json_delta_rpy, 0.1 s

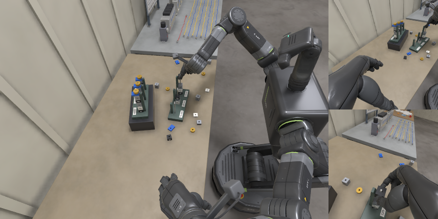R 540 -173 164, 42 -3 -91, -6 -100 0, 9, tips 16 31 124, 15 65 125, 7 45 63, -10 43 56, -22 42 51. L 435 484 335, -21 -37 -90, -87 50 0, 96, tips 15 12 123, 21 -106 124, 4 -106 125, -13 -107 122, -28 -104 102. Base. Camera 432 637 871, 17 -61 -77, -98 -18 -8

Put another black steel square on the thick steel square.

{"right": {"position": {"x": 0.5, "y": -0.1, "z": -13.6}, "grip": 0.00}}
